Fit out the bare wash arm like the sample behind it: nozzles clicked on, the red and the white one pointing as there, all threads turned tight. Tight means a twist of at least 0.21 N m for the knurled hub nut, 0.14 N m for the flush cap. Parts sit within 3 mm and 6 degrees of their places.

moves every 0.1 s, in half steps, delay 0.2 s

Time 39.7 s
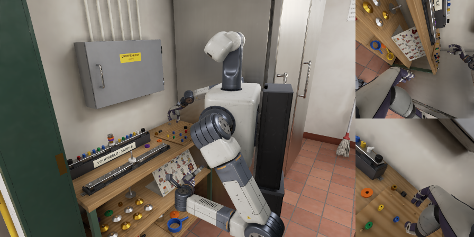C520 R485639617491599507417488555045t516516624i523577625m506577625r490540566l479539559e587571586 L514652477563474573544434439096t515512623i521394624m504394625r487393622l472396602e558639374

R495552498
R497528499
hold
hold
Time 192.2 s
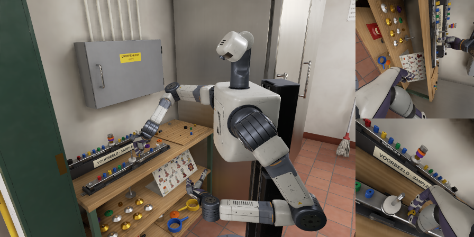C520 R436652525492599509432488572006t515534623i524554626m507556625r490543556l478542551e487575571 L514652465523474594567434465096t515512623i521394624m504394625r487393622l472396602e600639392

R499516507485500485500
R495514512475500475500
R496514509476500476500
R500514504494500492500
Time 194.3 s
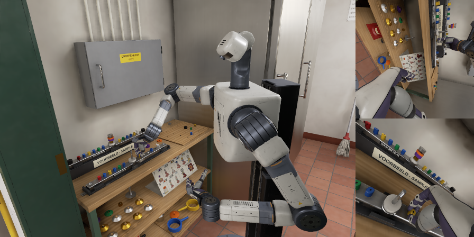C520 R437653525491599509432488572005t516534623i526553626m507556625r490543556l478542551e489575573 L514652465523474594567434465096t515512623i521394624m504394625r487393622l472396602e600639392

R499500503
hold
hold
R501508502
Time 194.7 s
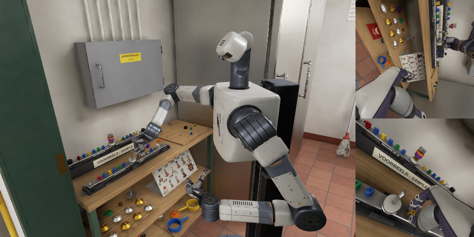C520 R437653525492599509432488572006t516534624i525553626m507556625r490543556l478542551e489575573 L514652465523474594566434465096t515512623i521394624m504394625r487393622l472396602e600639392

R502512504
R503516505
R504520507
R504522507
R503520505
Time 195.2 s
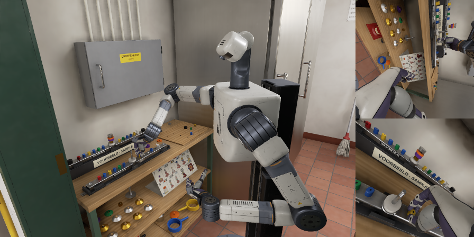C520 R437653525491599509432488572005t516534624i525553626m507556625r490543556l478542551e489576573 L514652465523474594567434465096t515512623i521394624m504394625r487393622l472396602e600639392

R502516504
R502510504
R501506502
R501502502
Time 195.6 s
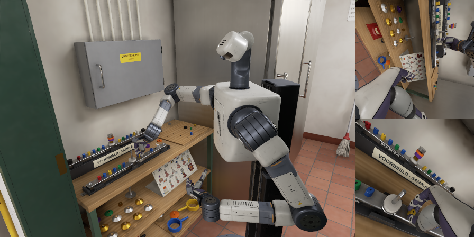C520 R437653525491599509432488572005t516534624i526553626m507556625r490543556l478542551e489576573 L514652465523474594567434465096t515512623i521394624m504394625r487393622l472396602e600639392

R501502502
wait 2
R501500502t501512497i497494498m499494498
R500500500t500499500i500499500m500499500
R500498500t500498500i500502500m500502500
R500494500t500496499i500504499m500504499
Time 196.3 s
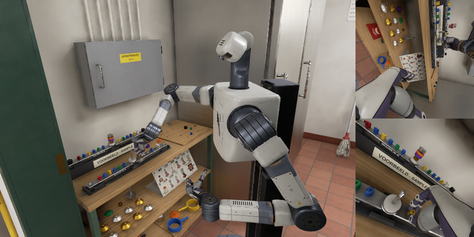C520 R437653525492599509432488572007t516533624i525555626m507557626r490543556l478542551e489575573 L514652465523474594566434465096t515512623i521394624m504394625r487393622l472396602e600639392

R500478500t500490500i501515500m500511500r500499502l500499501
R502466504t499488501i500519499m500513500r500497503l501497503
R512468519500504500500t499494500i498512499m500509500r500499505l500499504
R529480539500510500500t500499500i498503499r500499503l500499503
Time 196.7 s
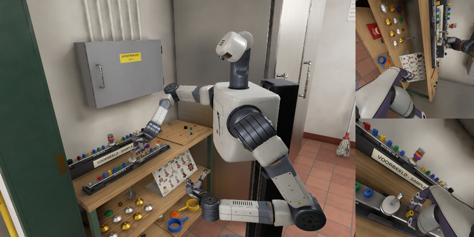C520 R437649526492599509432488572028t516524624i526568626m507567625r490542558l478540552e489574574 L514652465523474594566434465096t515512623i521394624m504394625r487393622l472396602e600639392

R548486565500518500500t500502500m499500500r500500502l500501504
R561488583500522500500r500501504l501499504
R570488590500524500500r500500504l501499504
R571490592500524500500r500500502
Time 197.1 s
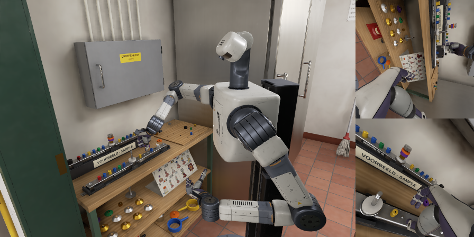C520 R445645537493599510440488579032t515523624i524571625m506570625r490541562l478540557e500572582 L514652465523474594566434465096t515512623i521394624m504394625r487393622l472396602e600639392

R571492592500524500500r500500502
R568492591500524500500r500499501
R570496590502524499500
R571498592502524499500r500499501
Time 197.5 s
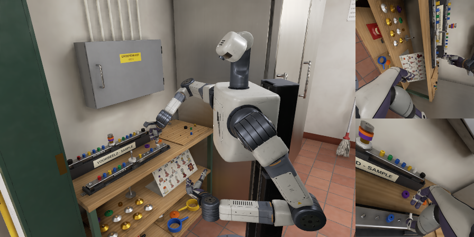C520 R460643557494599510455488588032t515523624i524571625m506570625r490541565l479539559e520571592 L514652465523474594566434465096t515512623i521394624m504394625r487393622l472396602e600639392

R571500592500524500500
R569500593500524500500
R568502591502524499500e607498502
R569504593502524499500e606502496
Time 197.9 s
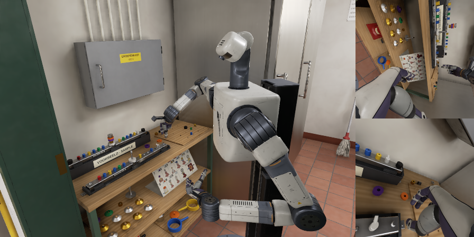C520 R475643576496599511470488595032t515523624i524571625m506570625r490540566l479539559e543570597 L514652465523474594566434465096t515512623i521394624m504394625r487393622l472396602e600639392

R571508592500524500500
R571510592500524500500
R571510592500524500500
R568512591500522500500e573496480
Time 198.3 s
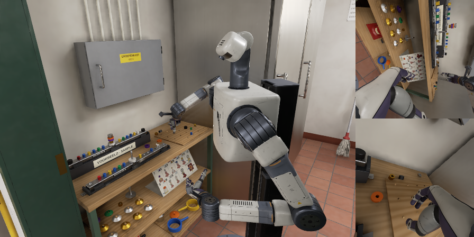C520 R489644595499599512487488598032t515523624i524571625m506570625r490540566l479539559e564570595 L514652465523475594566434465096t515512623i521394624m504394625r487393622l472396602e600639392

R568514591500524500500e569498480
R570516590502524499500e558498481
R571518592502524499500e545496483
R567520589502522499500e535498484
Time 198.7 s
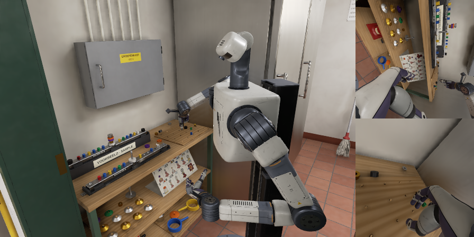C520 R503647614501599512504488599032t515523624i524571625m506570625r490540566l479539559e578569591 L514652465523474594566434465096t515512623i521394624m504394625r487393622l472396602e600639392

R557516574500520500500
R542512555501514502500
R528508537501510502500
R517506525502506499500
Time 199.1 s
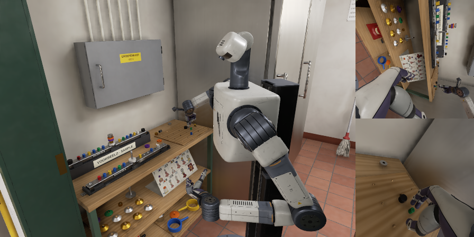C520 R515651629502599512517488598032t515523624i524571625m506570625r490540566l479539559e584568589 L514652465523475594566434466096t515512623i521394624m504394625r487393622l472396602e600639392

R508504511
hold
R500500500
hold
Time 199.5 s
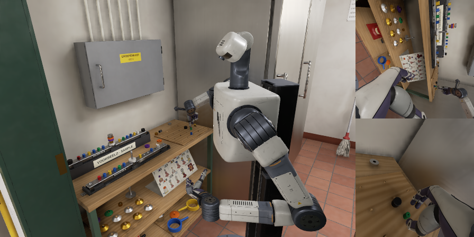C520 R518651633503599512520488597032t515523624i524571625m506570625r490540566l479539559e584568589 L514652465523474594566434465096t515512623i521394624m504394625r487393622l472396602e600639392

hold
R503516501t500505500i499497500m500495500
R504532500e491510505 Le498500501
R503532501i500497501m500495500
R500522500t500504500i500497501m500495500
R500512500t500504500i500496500m500495500
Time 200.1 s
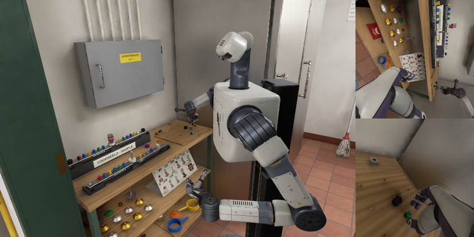C520 R518655633503599512520487597024t515528624i523568625m506566625r490540566l479539559e583569589 L514652465523474594566434465096t515512623i521394624m504394625r487393622l472396602e600639392

Rt500504500i500494500m500495500
Rt500504500i500494500m500495500
R500500500t500504500i500495500m500495500
Rt499504500i500494500m500495500
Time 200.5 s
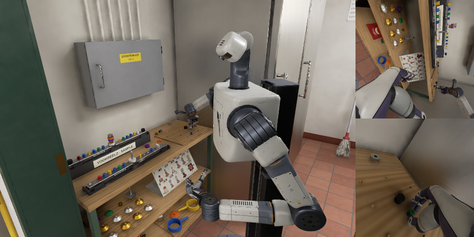C520 R518658633503599512520487597014t515532624i524563626m506560625r490540566l479539559e582569590 L514652465523474594566434465096t515512623i521394624m504394625r487393622l472396602e600639392

Rt499499500i500494500m500500499
Rt500503499i500498499m500498499
R500502500t501510497i499497498m500496498r500501498l500500499
Rt502513496i499497498m500495498r500500497l501500497
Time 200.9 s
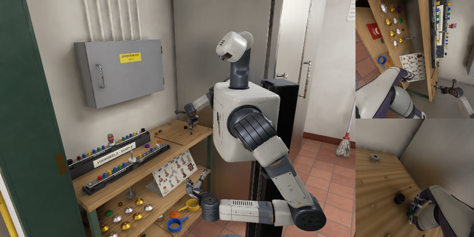C520 R518657633503599512520487597010t515532625i524558626m506557625r490540566l479539559e582569590 L514652465523474594566434465096t515512623i521394624m504394625r487393622l472396602e600639392

Rr500500497
Rt501510497i499495498r500500497l501501497
Rr500500497l501500497
Rr500500497l500500498
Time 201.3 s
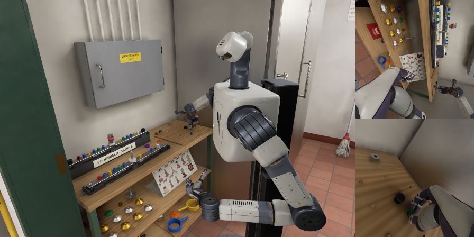C520 R518658633503599512520487597008t516535624i524559626m506557625r490540563l479539557e582569590 L514652465523474594566434465096t515512623i521394624m504394625r487393622l472396602e600639392

R500494500r500500497l500500498
R500482500
R497472495r500501497l500501498
R492468489500498500500
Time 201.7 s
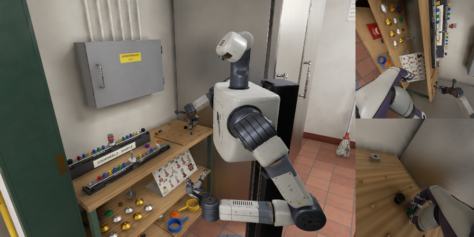C520 R518657633503599512520487597008t516535624i524559625m506557625r490540559l479539554e582569590 L514652465523474594566434465096t515512623i521394624m504394625r487393622l472396602e600639392

R475468470500492500500e507500496
R457470444500484500500r499501499l500501499e496504502
R441476422500480500500e484502508
R433482411500476500500e469500514
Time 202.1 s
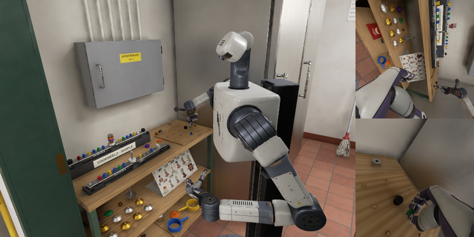C520 R515650628502599512516488598008t516535624i524559625m506557625r491541557l479540552e583568589 L514652465523474594566434465096t515512623i521394624m504394625r487393622l472396602e600639392

R430486410498476501500t501510497m500495498r500502499l500501499e457502518
R429488408498474501500e448504518
R431488407500474500500e440504520
R431486407500474500500e433506519
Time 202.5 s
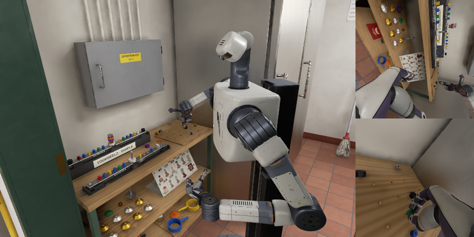C520 R501647610500599512500488599008t516535624i524559625m507557625r490543556l478542551e575569592 L514652465523474594566434465096t515512623i521394624m504394625r487393622l472396602e600639392

R432488409499476498500
R429490408499476498500
R429494408500474500500
R429494408498474501500
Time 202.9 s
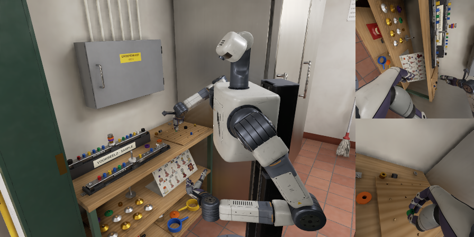C520 R487644591498599512482487598008t516535624i524559625m507557625r490543556l478542551e559570596 L514652465523474594566434465096t515512623i521394624m504394625r487393622l472396602e600639392

R432496409498476501500
R431498407498476501500
R431500407500474500500
R430502410500474500500
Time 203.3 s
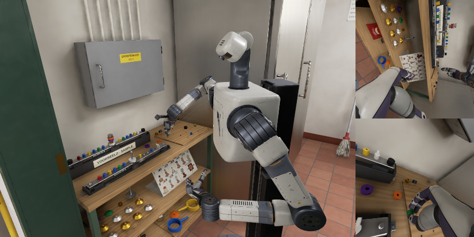C520 R471643569495599511462488592008t516535624i524559625m507557625r490543556l478542551e537570596 L514652465523474594566434466096t515512623i521394624m504394625r487393622l472396602e600639392

R430504410500474500500e389500470
R430506410500476500500e393498464
R432508409500476500500e396496457
R434510413500476500500e408502453
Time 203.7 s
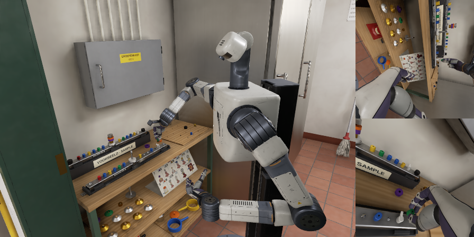C520 R458643553494599511448488585008t516535624i524559625m507557625r490543556l478542551e515571590 L514652465523474594566434466096t515512623i521394624m504394625r487393622l472396602e600639392

R442510424500480500500
R456508442498484501500
R470506459498488501500
R483504475500492500500
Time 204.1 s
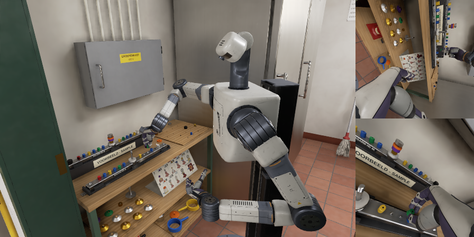C520 R445645536493599510436488576008t516535624i524559625m507557625r490543556l478542551e498571581 L514652465523474594566434465096t515512623i521394624m504394625r487393622l472396602e600639392

R491502487500496500500
hold
hold
hold
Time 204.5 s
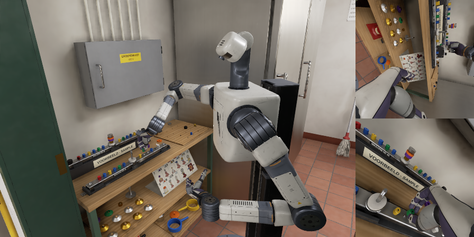C520 R442646531492599509432488572008t516535624i524559625m507557625r490543556l478542551e495572579 L514652465523474594566434465096t515512623i521394624m504394625r487393622l472396602e600639392

hold
R501514502t502513496i498494498m499494497
R501528502t502515495i498492498m499493497
R503528501
R501520502499500498500t502514495
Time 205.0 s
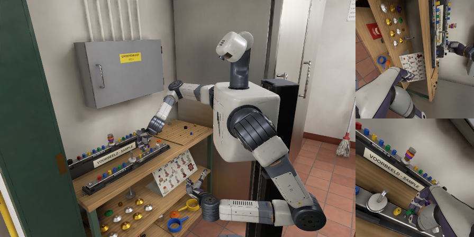C520 R442648531492599509432488572008t516535624i524559625m506556625r490543556l478542551e495573578 L514652465523474594566434465096t515512623i521394624m504394625r487393622l472396602e600639392

R499514503495500494500
R497514504488500490500t502515495i499492497
R498514505486500487500t502517494i498491496m500492496
R498516505489500488500t502518493i498489496
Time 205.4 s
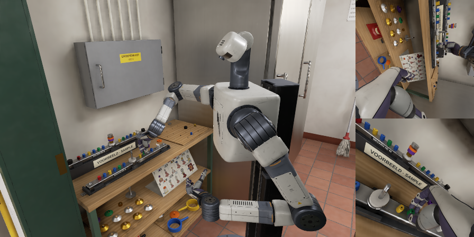C520 R442651531495600505432493573007t516536624i524559626m506556625r490543556l478542551e496574579 L514652465523474594567434465096t515512623i521394624m504394625r487393622l472396602e600639392

R503516501503500501500t502519493m499492496
R507516496517500516500
R510518493525500523500
R510518493525500521500
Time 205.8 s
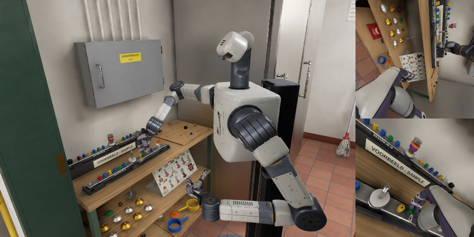C520 R442652531496600504432494573006t516536624i524559625m506555624r490543556l478542551e495574579 L514652465523474594567434465096t515512623i521394624m504394625r487393622l472396602e600639392

R504518500507500505500
R497516508487500484500i497487495m501493498
R493514513475500475500
R493516513476500476500
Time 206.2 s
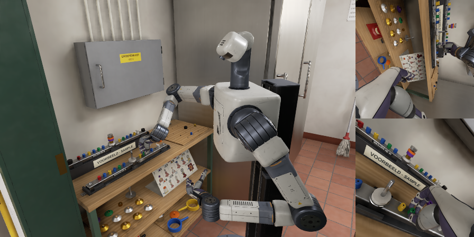C520 R443653530486598514433480571004t516537623i524560626m505554624r490543556l478542551e493576577 L514652465523474594567434465096t515512623i521394624m504394625r487393622l472396602e600639392

R497516506494500492500
R502512499511500508500
R504508498513500511500
R500502500t500518493m500496497
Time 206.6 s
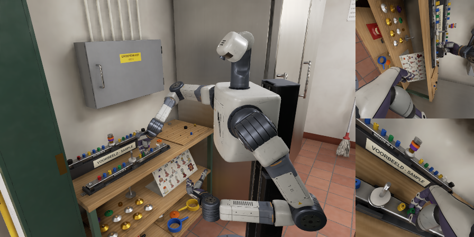C520 R442653531496600505431494573005t517536624i524559625m506553624r490543556l478542551e495575579 L514652465523474594567434465096t515512623i521394624m504394625r487393622l472396602e600639392

R498498501
R498496501
R498496501e497490499
R498496501
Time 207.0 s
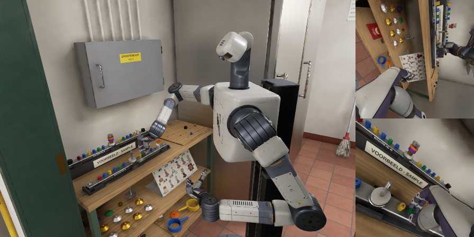C520 R442653531492599509432488572005t517537623i524560626m506554624r490543556l478542551e495575578 L514652465523474594566434465096t515512623i521394624m504394625r487393622l472396602e600639392

hold
hold
R500500500t500509498i498493498m500497499
R502502499t500501500i500499500m500499500
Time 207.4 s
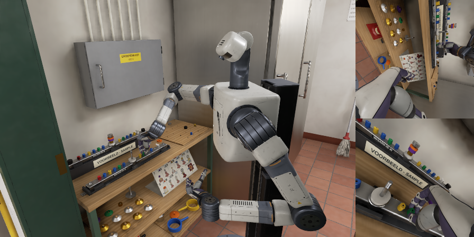C520 R442653531492599509432488572005t517537624i524560626m506554624r490543556l478542551e494574578 L514652465523474594566434465096t515512623i521394624m504394625r487393622l472396602e600639392

R502500499t500498500i500502500m500502500
R502496499t500496500i500504500m500504500
R500480500t499489500i500509499m500514499r500499502l500499501
R501464502500502500500t499488500i499511499m500517500r500496504l501497503
R516466518500512500500t499492500i499506499m500512500r500499505l500499504
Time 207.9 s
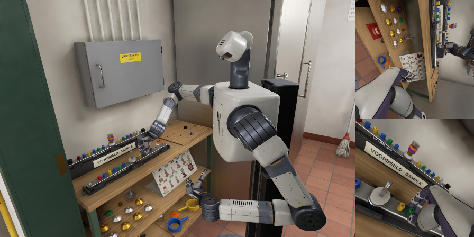C520 R442650531492599509432488572021t516529624i525567626m506564625r490542557l478541551e495574578 L514652465523474594566434466096t515512623i521394624m504394625r487393622l472396602e600639392

R535480536500522500500i499501500m500504500r500499503l500499503
R551488555500530500500m500499500r500501504l501499506
R560488563500536500500
R565488568502540499500r500501503
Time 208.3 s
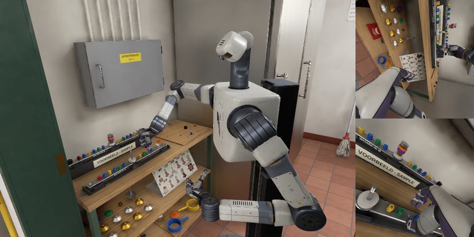C520 R449646538493599510442488581032t516524624i524571625m506571625r490541561l478539556e500572582 L514652465523474594566434465096t515512623i521394624m504394625r487393622l472396602e600639392

R565490568502540499500r500500502
R566492569500540500500
R566494569500540500500r500499501
R566496569499540498500r500499501
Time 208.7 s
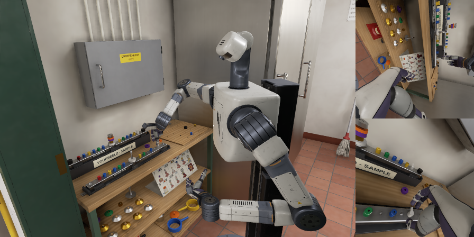C520 R462644552495599511467488594032t516523624i524571625m506571625r490541565l479539559e512572589 L514652465523474594566434465096t515512623i521394624m504394625r487393622l472396602e600639392

R565498568501540497500
R566500569502540499500
R565502568500540500500
R566504569500540500500
